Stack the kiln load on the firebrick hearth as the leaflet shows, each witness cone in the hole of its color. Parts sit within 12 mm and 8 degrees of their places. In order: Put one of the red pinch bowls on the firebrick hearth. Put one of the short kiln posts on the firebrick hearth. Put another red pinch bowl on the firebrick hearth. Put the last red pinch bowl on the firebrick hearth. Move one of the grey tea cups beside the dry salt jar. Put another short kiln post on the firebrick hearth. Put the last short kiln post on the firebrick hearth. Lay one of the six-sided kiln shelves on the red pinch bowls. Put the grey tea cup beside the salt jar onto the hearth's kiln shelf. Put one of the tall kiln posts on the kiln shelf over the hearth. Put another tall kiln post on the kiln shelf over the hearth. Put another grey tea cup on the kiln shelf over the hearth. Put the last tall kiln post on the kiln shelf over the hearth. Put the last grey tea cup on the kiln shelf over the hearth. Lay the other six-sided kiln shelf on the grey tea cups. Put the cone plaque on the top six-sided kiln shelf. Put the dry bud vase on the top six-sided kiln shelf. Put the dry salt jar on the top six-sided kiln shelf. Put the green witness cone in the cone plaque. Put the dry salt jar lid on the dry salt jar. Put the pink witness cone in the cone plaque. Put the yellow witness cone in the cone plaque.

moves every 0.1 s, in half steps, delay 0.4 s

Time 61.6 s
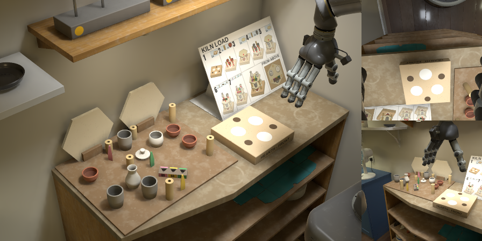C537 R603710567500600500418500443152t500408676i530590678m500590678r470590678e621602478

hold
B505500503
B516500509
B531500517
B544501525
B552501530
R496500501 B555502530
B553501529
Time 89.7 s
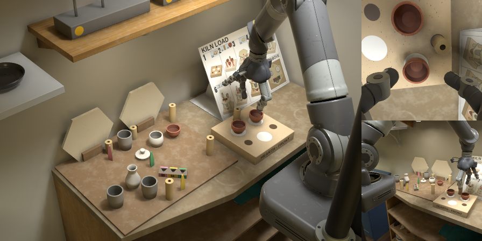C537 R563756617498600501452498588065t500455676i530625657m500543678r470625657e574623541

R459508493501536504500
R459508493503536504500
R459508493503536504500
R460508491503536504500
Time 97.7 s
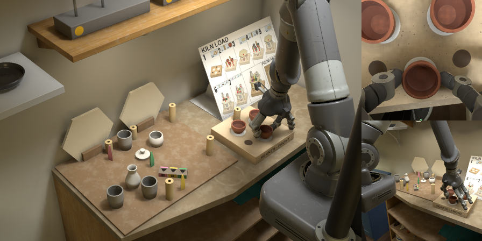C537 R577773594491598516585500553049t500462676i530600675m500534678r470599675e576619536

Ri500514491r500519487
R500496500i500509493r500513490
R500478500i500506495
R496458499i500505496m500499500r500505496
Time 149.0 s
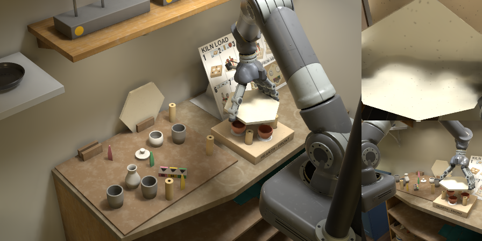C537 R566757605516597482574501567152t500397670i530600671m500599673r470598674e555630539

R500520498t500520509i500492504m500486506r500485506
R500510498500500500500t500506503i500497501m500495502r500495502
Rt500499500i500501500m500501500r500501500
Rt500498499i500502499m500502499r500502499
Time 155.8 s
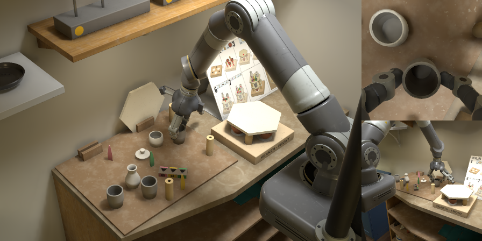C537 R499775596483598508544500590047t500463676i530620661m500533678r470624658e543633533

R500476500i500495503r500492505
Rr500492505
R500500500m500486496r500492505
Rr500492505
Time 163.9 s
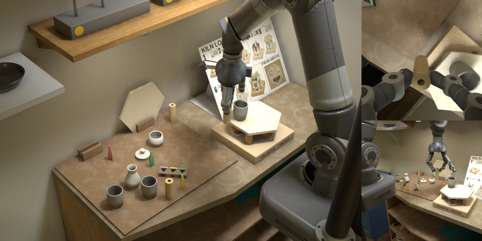C537 R543737582499600500527500596020t500476675i530596676m500520677r470607671e570607510

R518536502500506498500
R504522499t500505499m500492498
R500508500502500500500t500499500m500499500
Rt500498500m500501500
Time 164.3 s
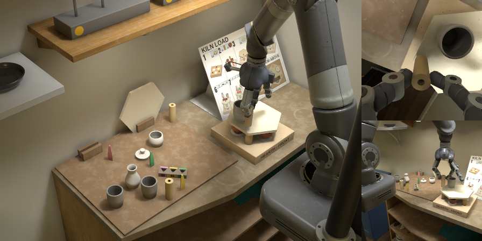C537 R561746586499600500546501589020t500476675i530596676m500520677r470607671e572608515

Rt500497500m500503500
R498500500t500497500m500504500
Rt500494500i500508496m500507500r500505497
Ri500517491r500510493
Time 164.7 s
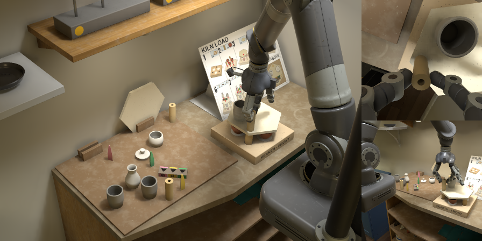C537 R562748586499600500547500588022t500475675i530596676m500521678r470607671e571609517

Rt500497500i500520487m500504500r500513490
R500486500i500518487m500502500r500511491
R500462500r500508493
R493438493500496502500i500510491r500509492
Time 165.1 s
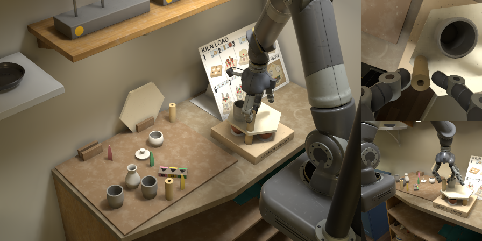C537 R561748586500600500547500588034t500470676i530604672m500527678r470611668e571609517

R477424479500492502500i500508494
R456440461498484502500i500507494r500505496
R436480444499476504500r500504496
R422514434499470506500i500503497r500502498
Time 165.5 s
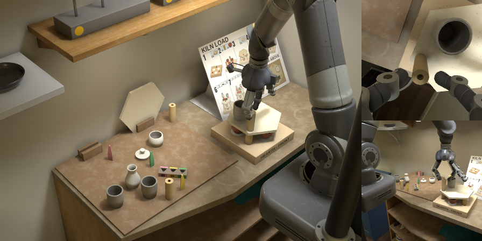C537 R561741585499600501546500589037t500469676i530617663m500529678r470619662e575606512

R420530432499470506500
R422534432499470506500
R420536430499470506500
R420536430501472508500
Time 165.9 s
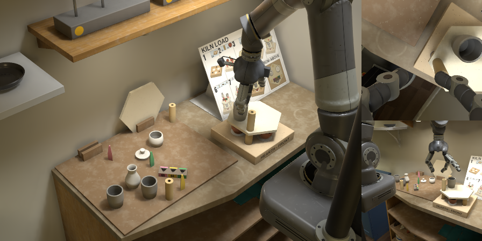C537 R548735574496600500530501595037t500469676i530624658m500529678r470624657e578603503

R422536432501472508500
R422534434499470508500
R422534432499470508500
R422536432499470508500
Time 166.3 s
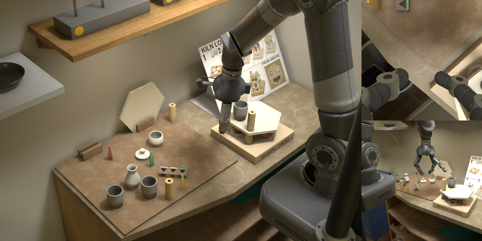C537 R530742559492600499508502600037t500469676i530625657m500529678r470624657e574603501

R422536432499470508500
R422534434501472508500
R423534436501472508500
R432530443499474506500
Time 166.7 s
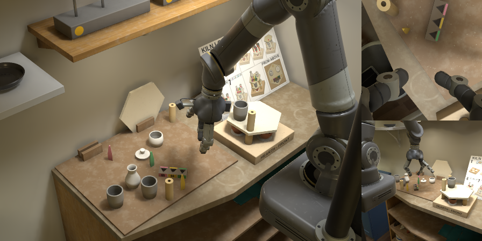C537 R513750543487599496485502599037t500469676i530625657m500529678r470624657e567605502

R446524455499480506500
R466514470499488504500
R486506488
R496500499500500502500
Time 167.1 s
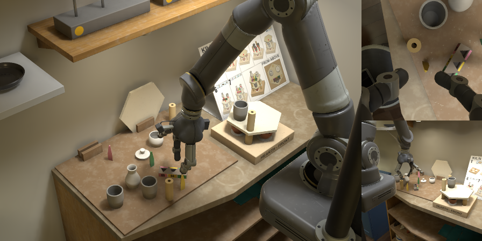C537 R497758529484599493464501593037t500469676i530625657m500529678r470624657e557609504

hold
hold
hold
R500500502
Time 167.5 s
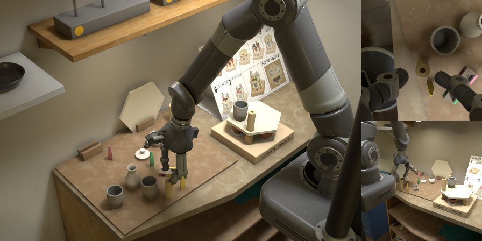C537 R492760525483598492459500591037t500469676i530625657m500529678r470624657e554611504

hold
R500500502
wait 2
R500522500t500502500m500498500
R500544500i500499501m500496499r500499501
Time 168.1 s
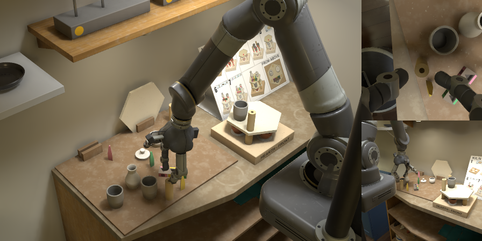C537 R492760525483598492459500591037t500469676i530625657m500529678r470624657e555611504

R498552500i500500501m500498500r500501500
R498546500t500503499i500499501m500496499r500499501
R502528500t500502501i500499500m500499501r500500499
R502510500t500504501m500497501
Ri500503497m500497501r500502498
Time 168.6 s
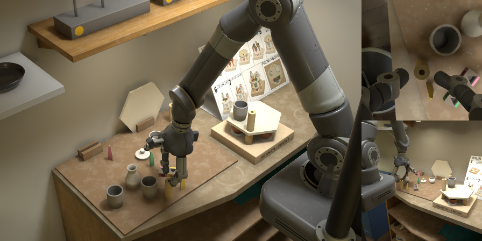C537 R492766526483598492459500591033t500470675i530625657m500527677r470624657e550615508

R500500500t500505500m500495500
Rt500504499i500505496m500495499
R500498500t500508497i500501499m500488496r500500499
R500482500t500512496i500496504m500483494r500496503
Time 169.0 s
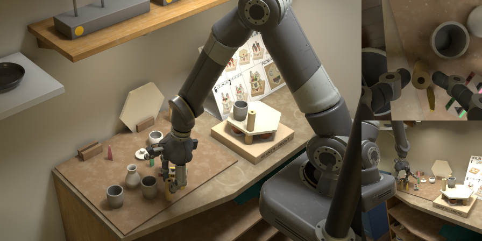C537 R492771526483598492459500591028t500473676i530620661m500524678r470620661e548617510

R500466500i500492506m500483493r500493505
R502458500t500512496i500492506r500494504
R502460500i500492506r500497502
R500476500i500497502m500483494r500499500
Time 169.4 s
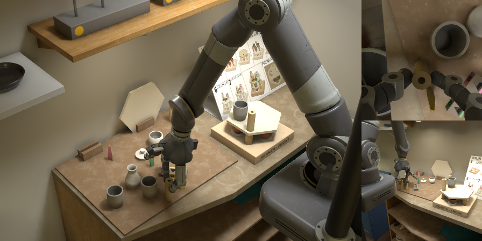C537 R492771526483598492459500591021t500476676i530622660m500521678r470619662e548616510

R498492500i500499500
hold
hold
R502500500
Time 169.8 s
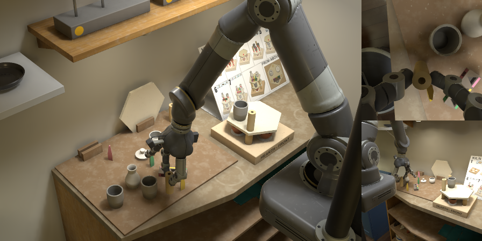C537 R492762525482598492459500591020t500477675i530608670m500520678r470606671e553612506

hold
hold
R500500498
hold
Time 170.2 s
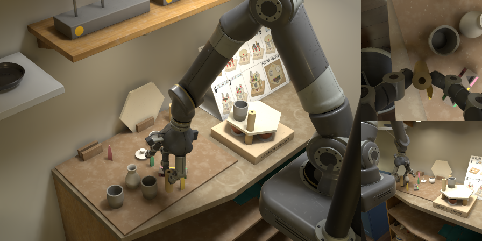C537 R492762526483598492459500591020t500477675i530602674m500520678r470602674e553612506

R502500500
hold
hold
R500476500
R503452504
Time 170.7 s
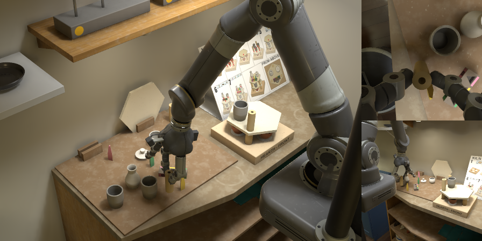C537 R492762525483598492459500591020t500477675i530602674m500520678r470602674e553612505

R517436522500508500500
R532434546500518500500
R545446567500526500500
R553464580500530500500
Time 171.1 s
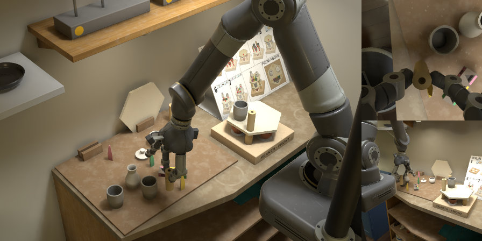C537 R492757526483598492459500591020t500477675i530602674m500520678r470602674e556610503

R556474585500532498500
R558476585500534498500
R558476585500534500500
R558474585502532500500
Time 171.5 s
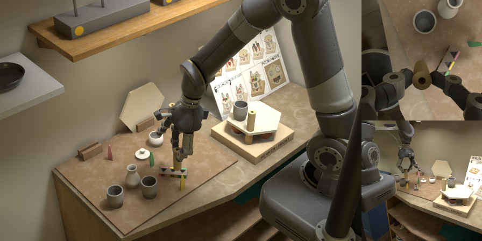C537 R501745539481598496476499597020t500477675i530602674m500520678r470602674e567605500

R558474585502532498500
R558476583500534498500
R556476583500534500500
R558476585502532500500
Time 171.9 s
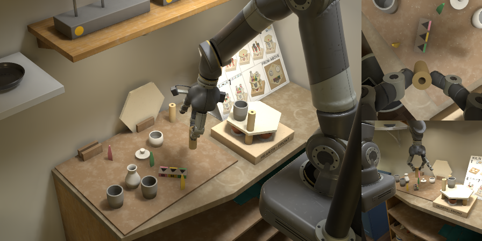C537 R512741556480598500499500600020t500477675i530602674m500520678r470602674e571604502

R558476585502532498500
R556474585502532498500
R556474585502532500500
R558476585502534500500
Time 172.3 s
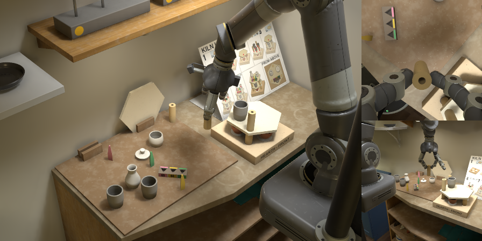C537 R527734577482598505527500596020t500477675i530602674m500520678r470602674e574604505

R558476583502534500500
R556476583502532500500
R556484585500532500500
R555502581500532500500
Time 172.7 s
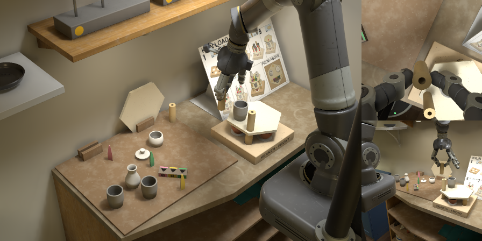C537 R538730594484598509547499588020t500477675i530602674m500520678r470602674e574605509

R540542559502524500500
R523578533502514498500
R508590513
R501584504
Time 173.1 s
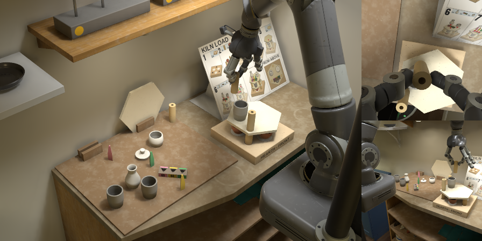C537 R550726612487598513568500574020t500477675i530602674m500520678r470602674e573609517

R500560498
R499536496t500508497i500505497m500487495r500505497
R499516496t500503499i500502499m500495498r500502499
Rt500499500i500500501m500501500r500500501
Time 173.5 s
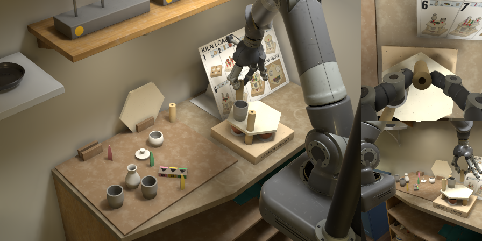C537 R555742620489598514574499567020t500477675i530602674m500520678r470602674e568616528

Rt500498500m500502500r500499501
Rt500497500m500503500
Rt500496500i500499501m500504500r500498501
Rt500493500i500511493m500506500r500511493
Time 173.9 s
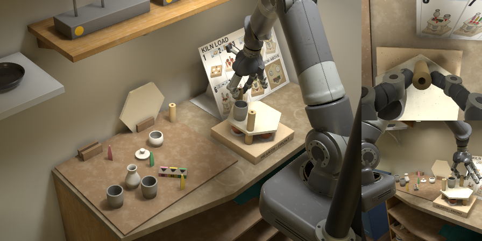C537 R555749619489598515574498567022t500476675i530603673m500522678r470603673e567619532

Rt500495500i500516489m500505500r500517488
Ri500512491r500514490
R498498500i500513490r500509493
Rt500499500i500508494r500508493
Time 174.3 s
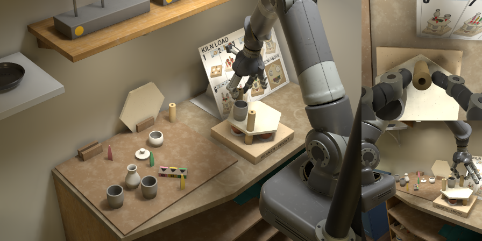C537 R555749619489598515574498567031t500472676i530604673m500526678r470603673e567619532

Ri500507494r500507494
hold
Ri500503497
Rr500501499
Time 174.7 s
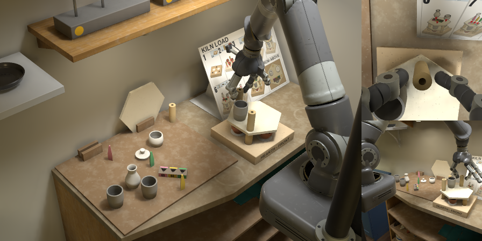C537 R554749619489598515574498567037t500469676i530621660m500529678r470619662e567619532

R500488500r500501499
R500466500i500504496
R495440495
R485424482500498500500i500504496
R467436462498494498500t500491500m500509500
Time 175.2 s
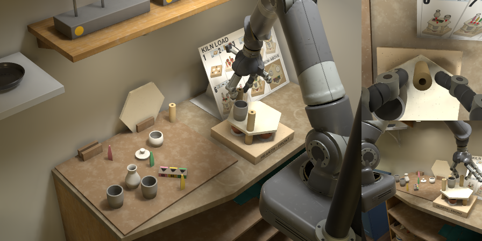C537 R554748619489598515574498567037t500468676i530622660m500529678r470624658e567618532

R448468440496492497500t500487500i500505496m500513500
R436500428496492497500m500512500
R431520424497492496500i500503497
R433528424497490496500
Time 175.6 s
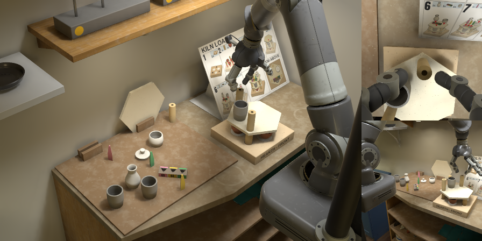C537 R552735617488598515573498568038t500468676i530622660m500529678r470625657e569612522

R433530424496490497500i500499500m500501500
R433528424496490497500
R433528424496490497500
R433528424496490497500i500501500
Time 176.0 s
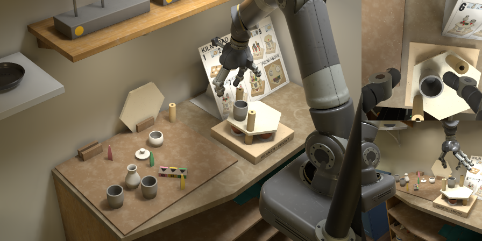C537 R538735601490599512569498572062t500457676i530625656m500542678r470625657e566609514

R434530426496492497500i500500501
R434530426497492496500i500500501
R433528424497490496500
R433528424496490499500
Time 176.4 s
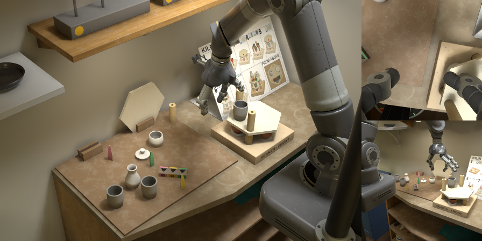C537 R526741586492599509564498577063t500456676i530624657m500542678r470625657e562609510

R434528426496490499500i500501499
R436528426496490497500
R433528424497490496500
R433528424497492496500
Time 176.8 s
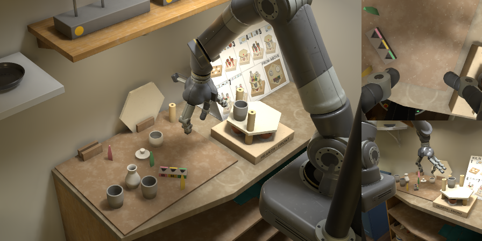C537 R511747569495600507558498581063t500456676i530624658m500542678r470625657e555611505

R433528424496492499500
R436528426496490499500
R436528430498490498500
R443524435498492498500
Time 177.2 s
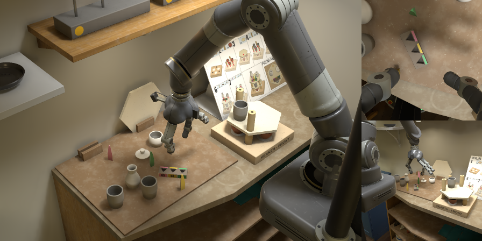C537 R497754552497600504552498585063t500456676i530623658m500542678r470625657e547614501

R455518448498494498500
R474512469498496498500
R490504487
R498500498
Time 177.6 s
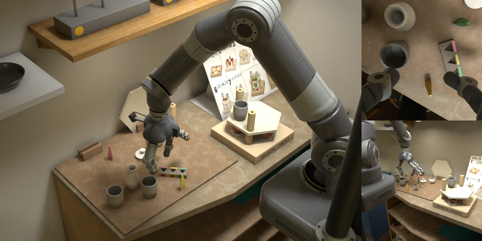C537 R481761534499600501545499589063t500456676i530623658m500542678r470625657e536620494

hold
hold
hold
R500522500
